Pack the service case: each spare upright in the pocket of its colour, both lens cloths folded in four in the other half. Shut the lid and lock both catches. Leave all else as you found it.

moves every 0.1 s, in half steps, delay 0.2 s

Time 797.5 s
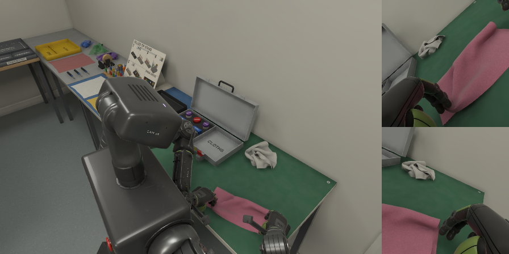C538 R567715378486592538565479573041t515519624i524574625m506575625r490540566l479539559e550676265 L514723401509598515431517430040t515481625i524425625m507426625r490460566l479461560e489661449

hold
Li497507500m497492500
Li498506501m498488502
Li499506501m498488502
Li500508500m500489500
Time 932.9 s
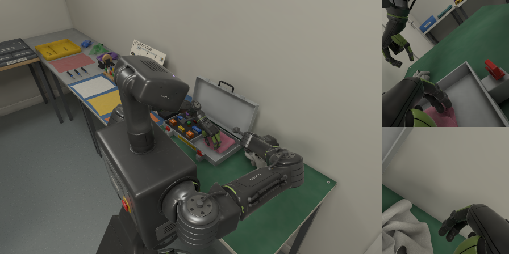C538 R586706466521597516578474557036t515522625i524572625m507572625r490540566l479539559e569636373 L526725496518597481434526570036t516477624i524426626m506425625r490460566l479461559e443654494

Lt497512501
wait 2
Lt498511501
Lt498511501
hold
L499498498t498512500
L498494499
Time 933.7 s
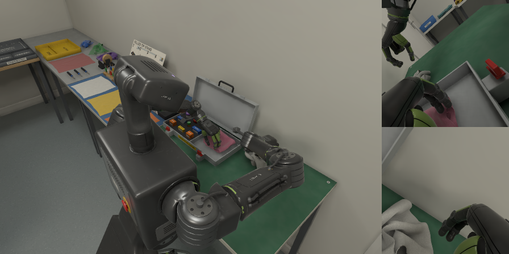C538 R586706466521597516578474557036t515522625i524572625m507572625r490540566l479539559e569636374 L526724497518597481434526570040t515480625i524426626m506425625r490460566l479461559e443653494

L496490501
L496480501499502498500t501500500i500502500m500501500
L499468502t502489499i500505499m500503499r500499499l500500499
L501466510t503479497i499508498m500506498r500500497l500500497
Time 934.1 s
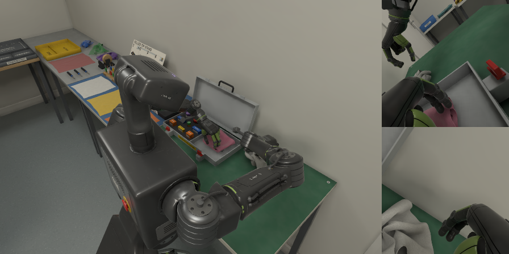C538 R586707466521597516578474557036t515522625i524572625m507572625r490540566l479539559e569636374 L526723498518597481434526570049t513489625i524426626m506425625r490460566l479461559e443653494

L500470523t501496500i500498500m500499500r500500499l501500500
L501476533m500497501r500500501l500500502
L502480537l500500502
L502480537
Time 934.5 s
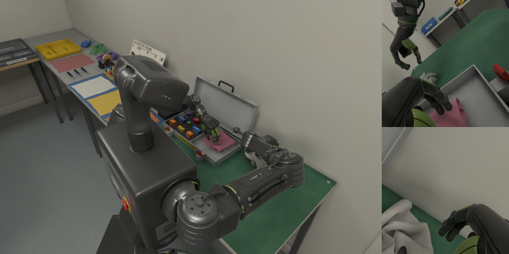C538 R586706466521597516578474557036t515522625i524572625m507572625r490540566l479539559e569636373 L526717502518596481434526571033t515477624i523429625m506428624r490460564l479461558e443651495

L501478535
L499480534
L499482527
L500486521
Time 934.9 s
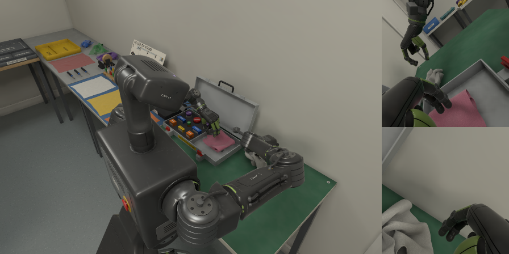C538 R586707466521597516578474557036t515522625i524572625m507572625r490540566l479539559e569636373 L526713510518596481434527571040t515481624i524426625m506426625r490460566l479461559e448650495

L500490515
L500492508
hold
hold
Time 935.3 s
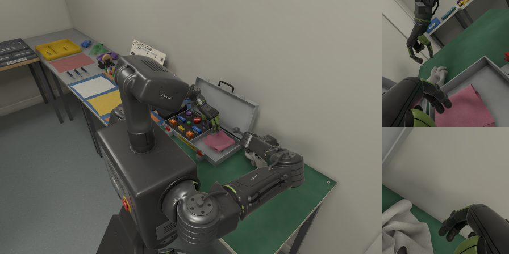C538 R586706466521597516578474557036t515522625i524572625m507572625r490540566l479539559e569636373 L526711515518596481434527571040t515481625i524426625m506426625r490460566l479461559e452650494

hold
Lt500502500i500497500m500501499
Lt500509501i498488502m499513492
Lt500520501i496478501m499527474
Lt500523500i494478499m500527463
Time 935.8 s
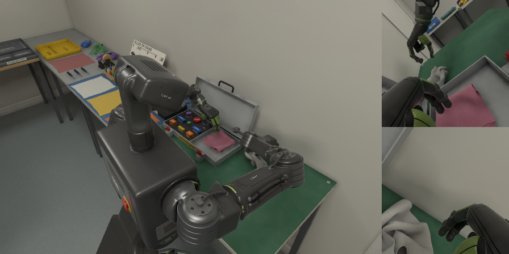C538 R586706466521597516578474557036t515522625i524572625m507572625r490540566l479539559e569636373 L526711515518596481434526571041t515482625i524424626m506427624r490460566l479461559e453649494

Lt500521497i494482496m501513465
Lt500512497m501502480
Lm500501490
Lm500501495
